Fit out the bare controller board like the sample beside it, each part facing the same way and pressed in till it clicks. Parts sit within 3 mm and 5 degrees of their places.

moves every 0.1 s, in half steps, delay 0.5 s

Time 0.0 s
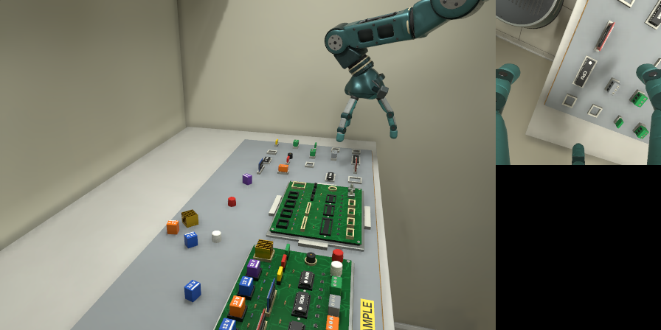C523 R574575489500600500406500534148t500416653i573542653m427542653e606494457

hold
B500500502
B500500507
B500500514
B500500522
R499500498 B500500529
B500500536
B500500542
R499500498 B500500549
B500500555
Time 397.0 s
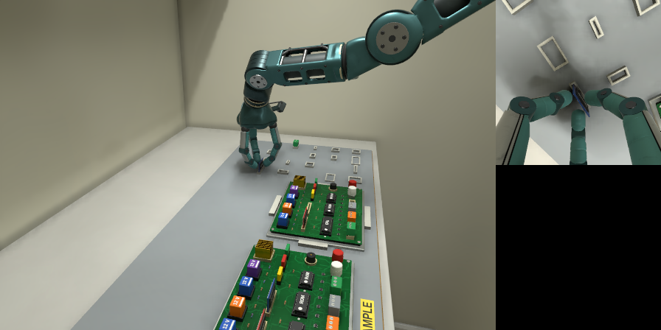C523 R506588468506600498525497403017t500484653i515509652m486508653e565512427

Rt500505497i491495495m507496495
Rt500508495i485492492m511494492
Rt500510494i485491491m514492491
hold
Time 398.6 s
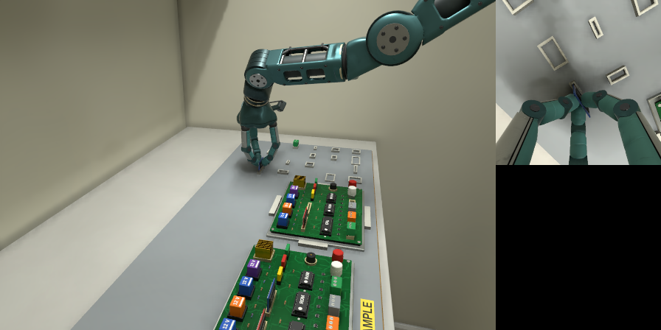C523 R506586468506600498525497403002t500493652i511506653m494504652e566514427

R546492389
R545498392
R545502392
R544506390
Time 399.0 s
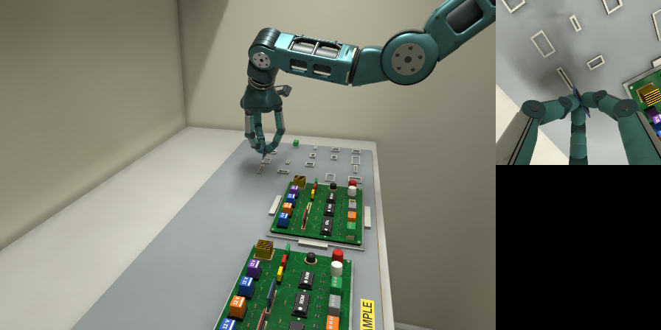C523 R510575458506600499525497403002t500493652i511506653m494504652e575524418

R543510393
R536524409
R528536430
R516542460
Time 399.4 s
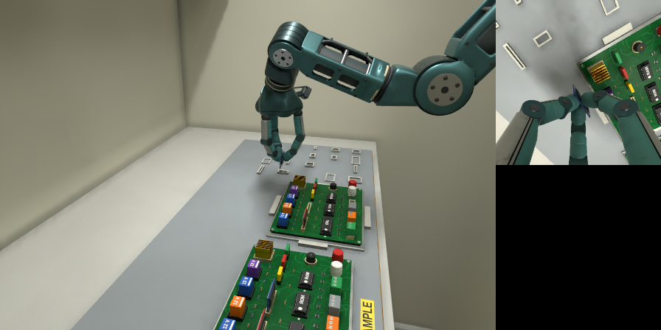C523 R519573436506600499525498403002t500493652i511506653m494504652e584533407

R505536485
R502524499
hold
hold
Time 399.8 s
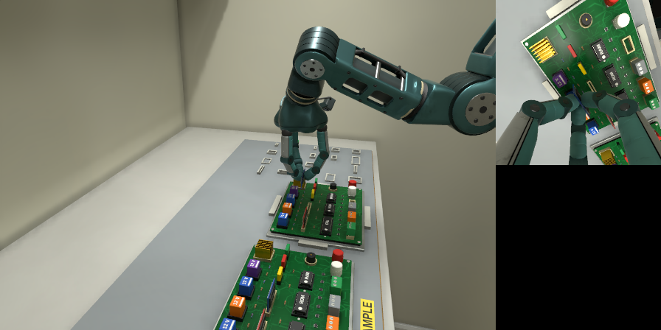C523 R527577415506600499525498403002t500493652i511506653m494504652e592537400

hold
R496500500501500497500
R494500501501500495500
R496502500
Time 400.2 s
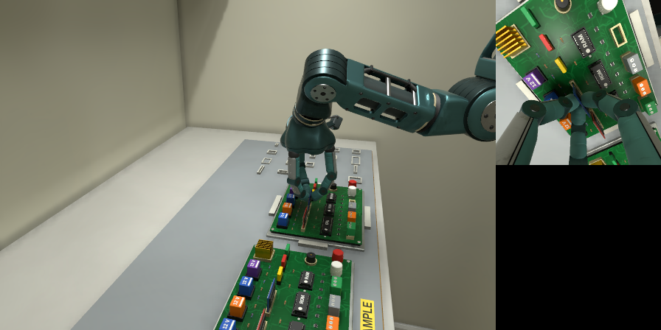C523 R528583412506600498525497403002t500493652i511506653m494504652e594538399

hold
R500504500
hold
R501504502
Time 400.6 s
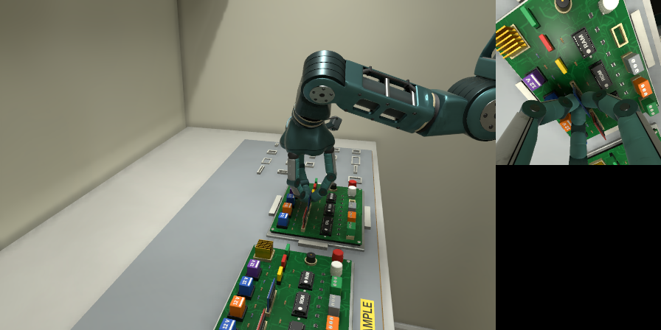C523 R528583412508600499525497403002t500493652i511506653m494504652e592537399

R500504500
R500506500
R500506500
R500504500
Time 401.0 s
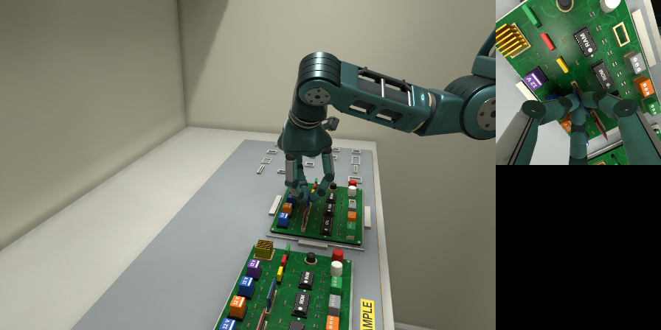C523 R528584412509600499525497403002t500493652i511506653m494504652e592537399

hold
hold
R500504500t500515491i479488486m519489486
R502510499t500516490i477487484m521488484
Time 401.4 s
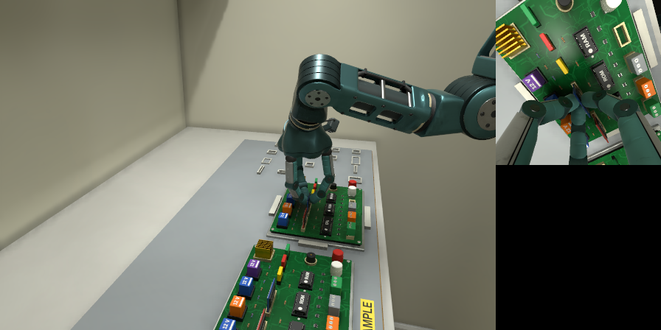C523 R528585412509600499525497403002t500493652i511506653m494504652e592537399

R502516499t500517490i476486484m522488484
R503520498t500516490
R503522498
R503526498
hold
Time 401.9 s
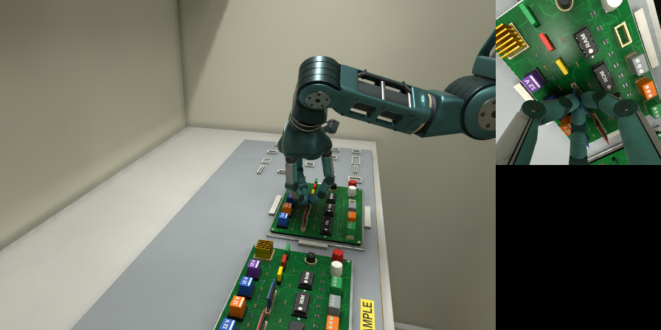C523 R528585412509600499525497403001t500493652i511506652m494504652e592537399

hold
R502516499
R502508499
R500500500
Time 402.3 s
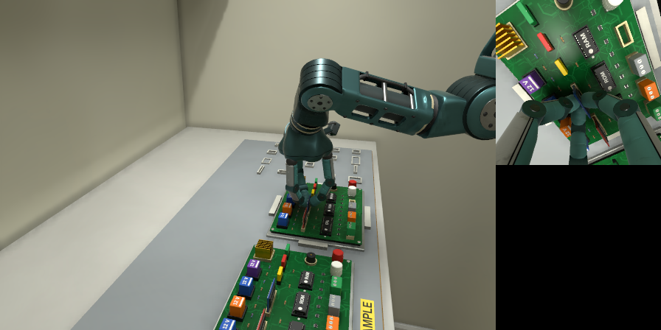C523 R528586412508600499525497403000t500494651i511506652m494503651e592537399

R500494500
R500494500
hold
hold
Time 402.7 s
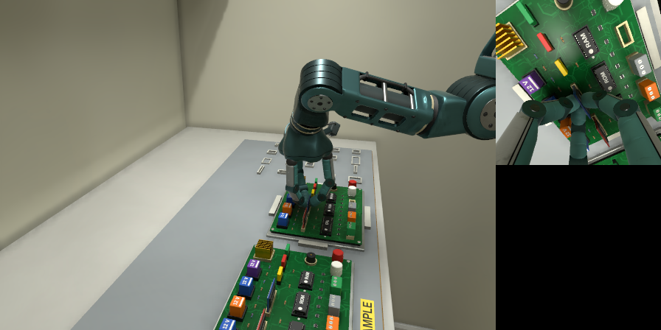C523 R528586412508600499525497403000t500494651i511506652m494503651e592537399

Rt500514492i479488486m519489486
Rt500504496i488493492m508495493
Rt500493500i500500498m496503499
Rt500489501i504502500m491505501
Rt500489502i504503500m490506501
Rm491505502
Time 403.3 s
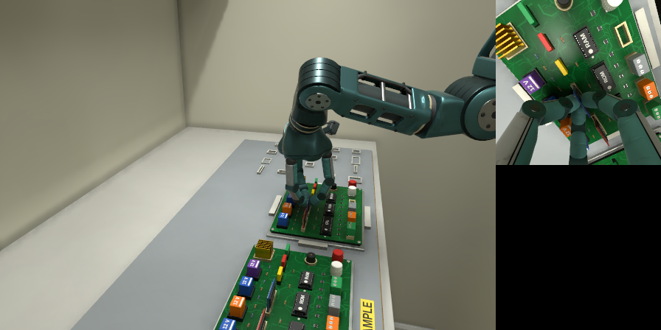C523 R528586412509600499525497403001t500493651i511506652m494503652e592537399

Rt500498500m497502500
Rt500501500
R500492504m501499500
R501474509
R501466530
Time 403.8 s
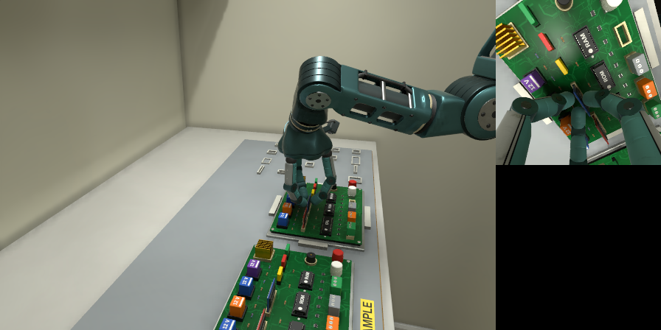C523 R528585412508600499525497403017t500482652i514508652m486508652e592537399

R504472561501500502500
R504482589
R504488605499500503500
R503492607499500503500
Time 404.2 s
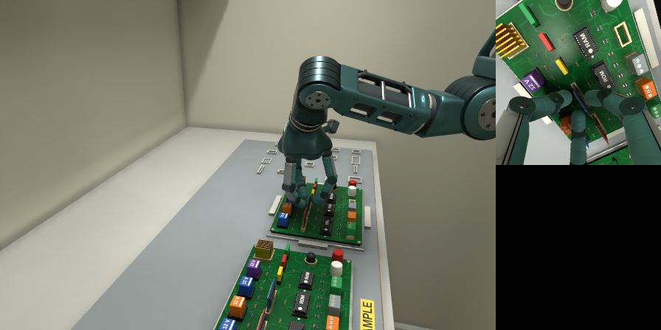C523 R528585412509600499525497403020t500482652i516509652m484509652e592537399

R505494606502502503500
R505494606
R505496606502500503500
R505498606
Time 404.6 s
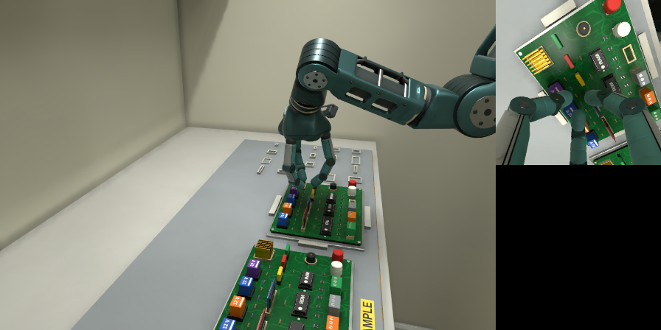C523 R528579426508600499525497403019t500483653i516509652m485509652e592537405

R505498606502500503500
R505498606
R505500606502500503500
R505500606
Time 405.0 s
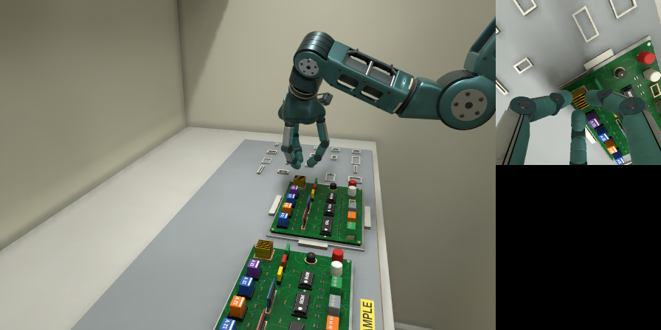C523 R529577445506600499524498403019t500483653i516509652m485509652e591536411

R505500606500500504500
R503500607
R505504606502500503500
R505504602502500503500
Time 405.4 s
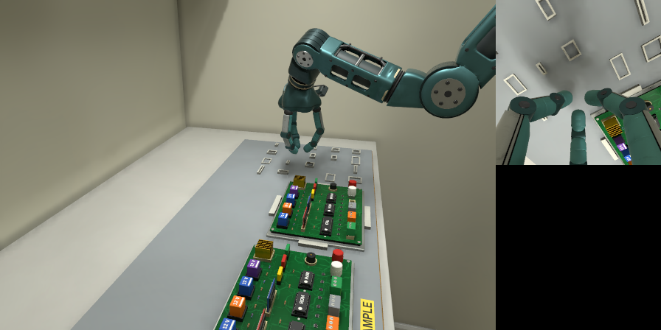C523 R531577470504600499525498403019t500483653i516509652m485509652e589532423

R505506595
R504506577
R502508555501502502500
R500508531
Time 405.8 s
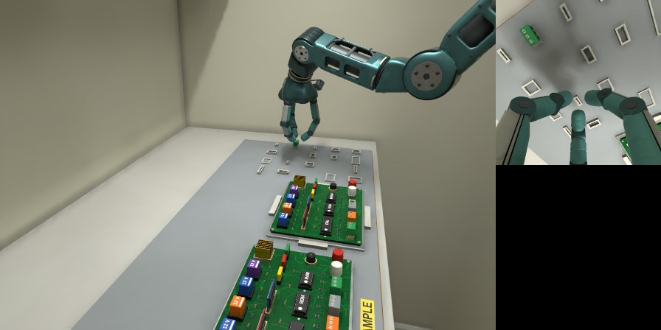C523 R531577492502600499525499403019t500483653i516509652m485509652e585525436

R501504513501500502500
hold
hold
R499500498
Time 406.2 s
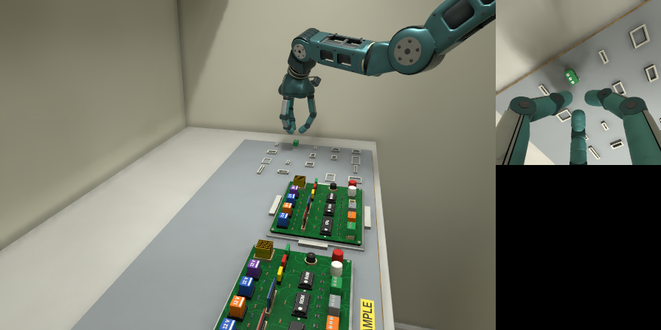C523 R533579509501600499525499403019t500483653i516509652m485509652e583516447

hold
hold
R497500499
hold
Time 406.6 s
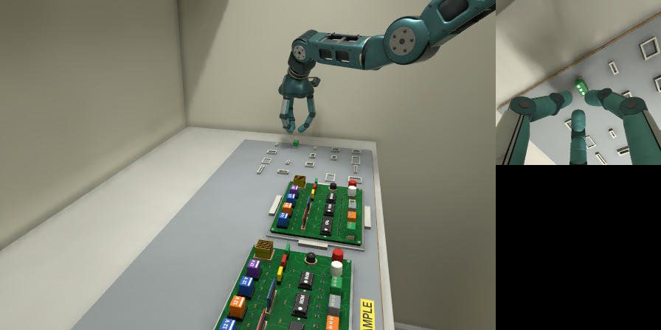C523 R533579512500600500524500403019t500483653i516509652m485509652e582515448

hold
hold
R500516500t500494500i505503500m495503500
R501532502500498500500t500492500i506504500m494504500
R503540501
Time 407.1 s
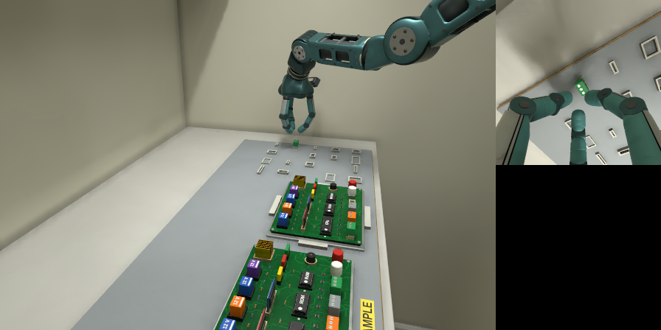C523 R532579512500600500524500403019t500483653i516509652m485509652e582515448

R501536502t500497500
R500530500
R500520500
R500510500
hold
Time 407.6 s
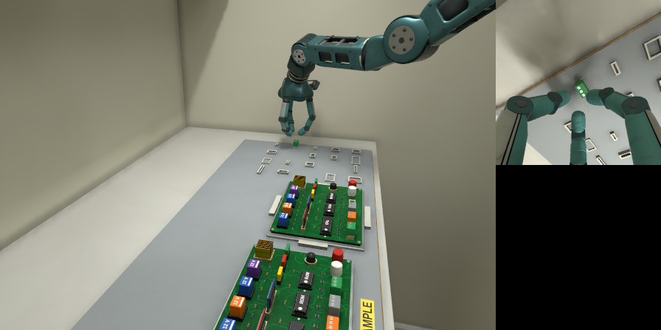C523 R532584512500600500525500403029t500477653i520511652m481511652e582514449

hold
hold
hold
hold
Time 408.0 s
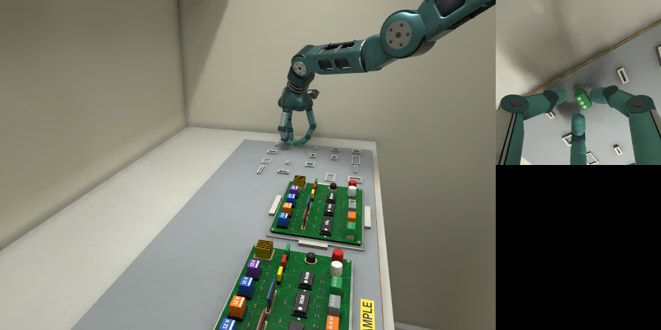C523 R533589512500600500525500403033t500475653i522513652m479512652e581512450

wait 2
Rt500505500i496498500m504498500
hold
Rt500505500i496498500m504498500
Rt500505500i496498500m504498500
Rt500505500i496498500m504498500
Rt500505500i496498500m504498500
Rt500505500i501500500m504497500
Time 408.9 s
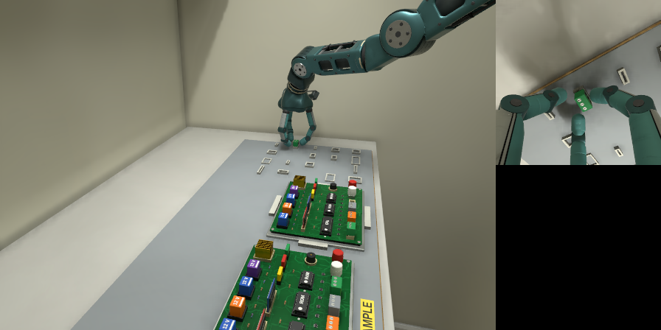C523 R532589512500600500525500403030t500477653i520512652m480512652e580512450

R500500500t500500499m505497500
Rt500504498i494496497m505497498
Rt500509495i484491492m510494493
Rt500515492i477487487m516491489
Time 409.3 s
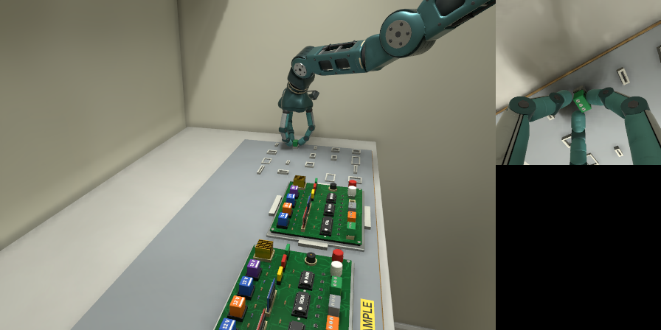C523 R533589512500600500525500403020t500483653i517510653m484509653e581512450

Rt500516492i477486486m516491489
Rt500514493i477486486m514492491
Ri477487487m514492491
hold
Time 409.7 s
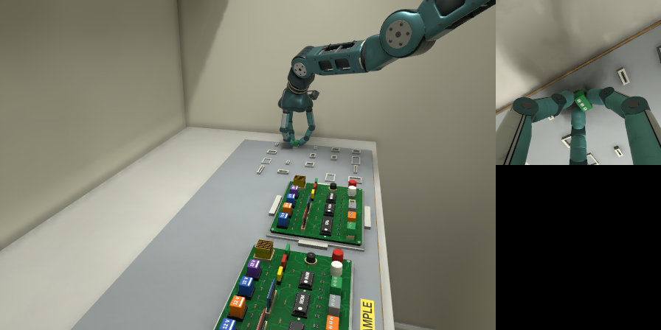C523 R533589512500600500525500403016t500485652i517510653m488507652e581512450

hold
R500482500
R502462496
R505446476
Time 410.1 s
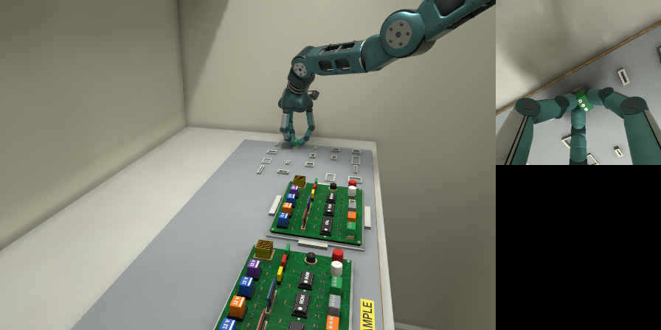C523 R533589512500600500525500403010t500490650i517510653m491505650e581512450

R510446450
R516456418
R520472397
R523486386
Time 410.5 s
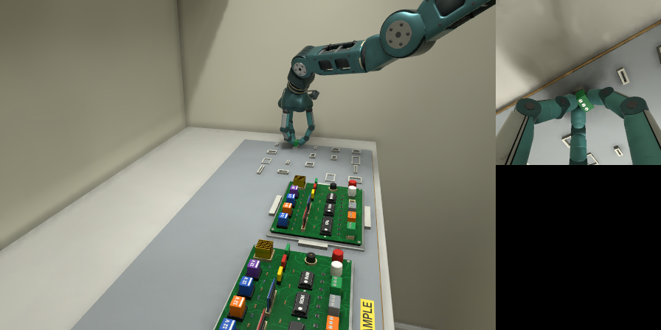C523 R532587512500600500525500403009t500491650i518510653m492505650e582514449

R523490386
R523494386
R522496384
R522498384
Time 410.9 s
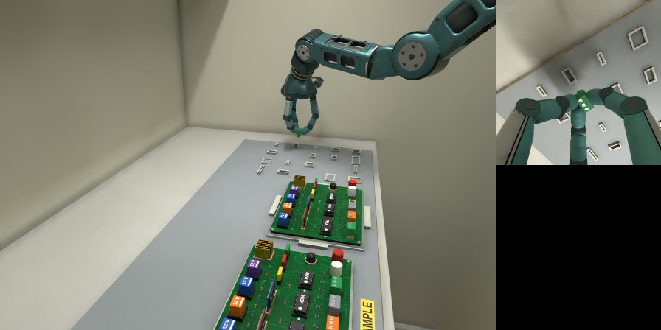C523 R535577501499600500525500403009t500491650i518510653m492505650e588527436

R522500384
R523502386
R521502387
R520504385
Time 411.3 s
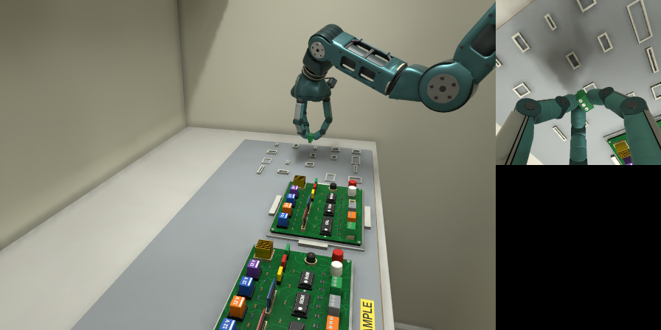C523 R539575477499600500525501403009t500491650i518510653m492505649e597536422

R520506385
R523508386
R521512390
R519522403
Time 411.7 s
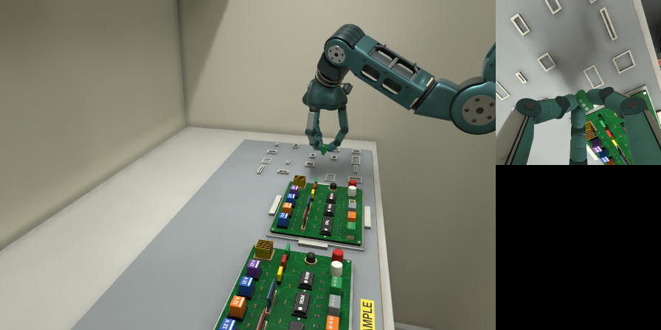C523 R544575454500600500525501403009t500491650i518510653m492505650e605541410

R515532424
R508538455
R502536485
R499522498
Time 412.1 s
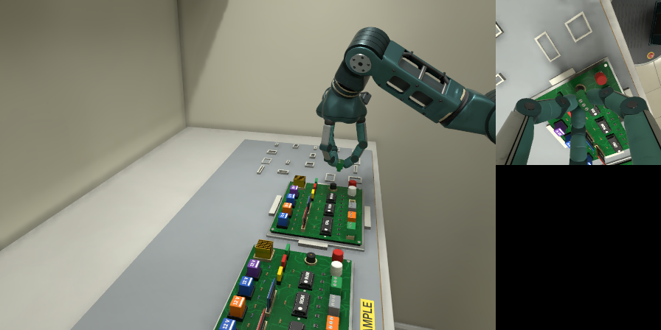C523 R548576431500600500525501403009t500491650i518510653m492505649e613544403

hold
hold
hold
R498500501497504495500
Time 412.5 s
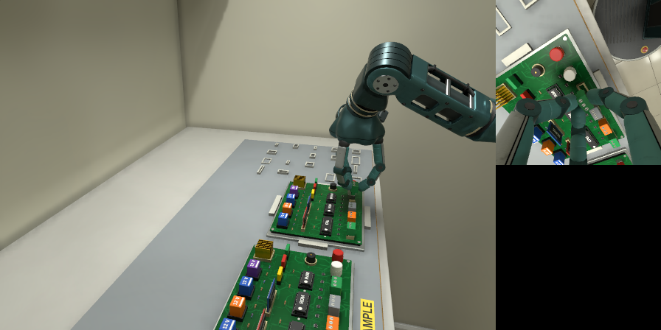C523 R551582417500600500525500403009t500491650i518510653m492505649e618544401

R495502503494506490500
R493502504495506487500
R495502503495506487500
R497502499
R500502500
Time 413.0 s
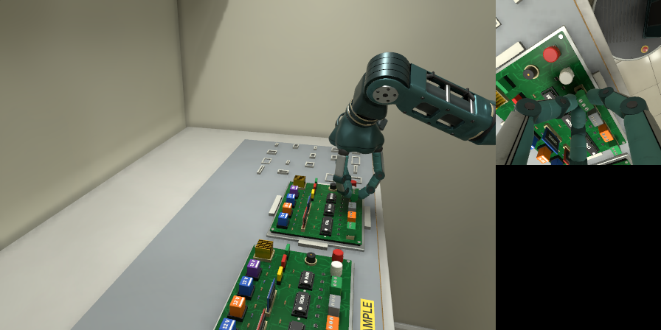C523 R550584417500600500525500403009t500491650i518510653m492505649e617544401

R500504500
hold
R500504500
R500504500
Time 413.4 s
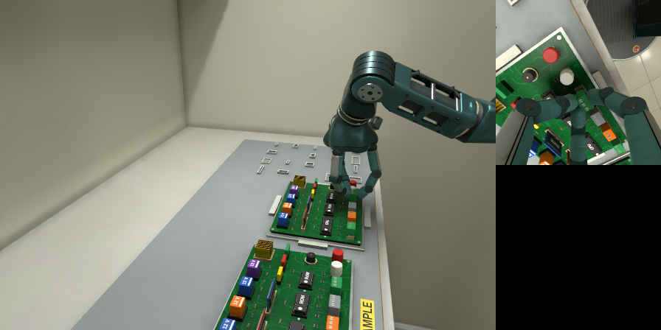C523 R550584418509600495520494402009t500491650i518510653m492505650e612543401

R500506500
R500506500
hold
R500502500
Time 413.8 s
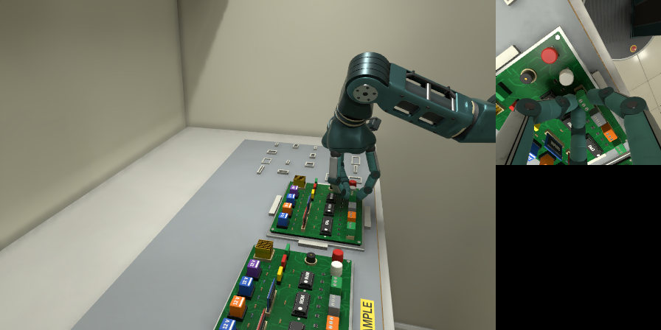C523 R550585418509599495520493402009t500491650i518510653m492505649e612543401

hold
hold
R500506500t500512493i475485484m515492489
R502512499t500513492i473485483m516491488
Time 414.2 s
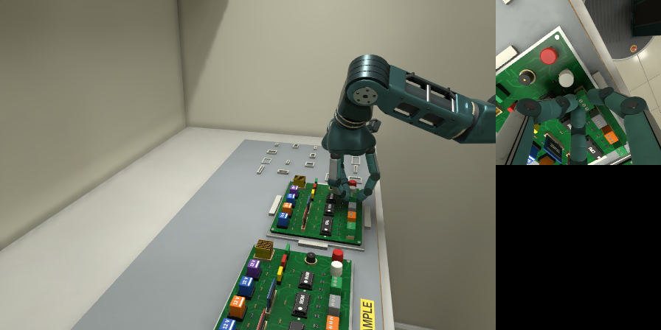C523 R550586418509599495520493402009t500491650i518510653m492504649e612543401

R502518499
R503524498
R503526498
R505530497499500498500
hold
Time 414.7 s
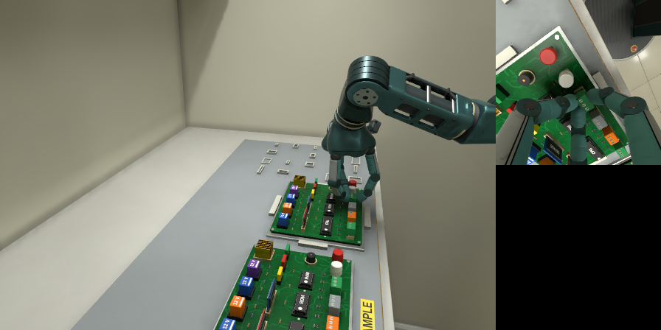C523 R550587418509599495520494402008t500492650i518510653m493504649e612543401

hold
R503516498
R503506498
R502498499
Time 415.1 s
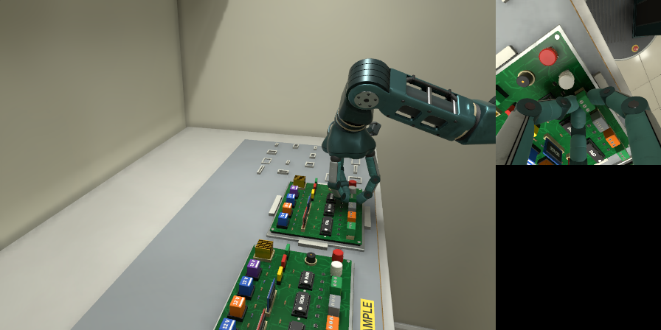C523 R550587418508600495520494402007t500493649i518511652m494504648e612543401

R502492499
R500490500
hold
hold
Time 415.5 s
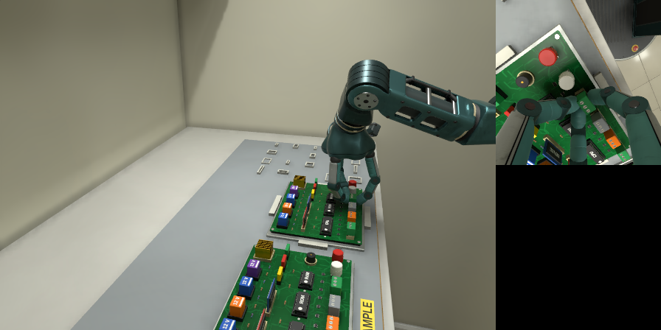C523 R550588418509599495520493402007t500493648i518511652m494504648e612544401

hold
R502500499
hold
hold
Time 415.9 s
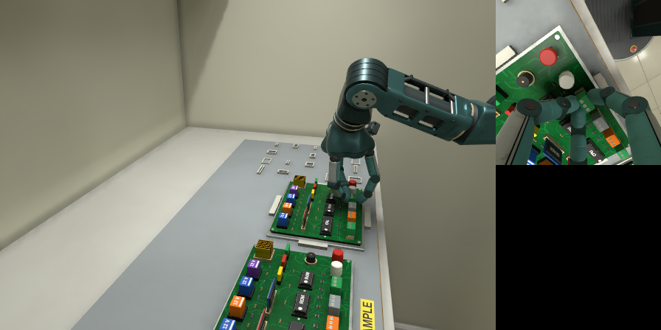C523 R549587418509599495520493402007t500493649i518511653m494504648e612544401

hold
Rt500511494
Rt500507496i477487487m511494493
Rt500497500i487493494m500500499
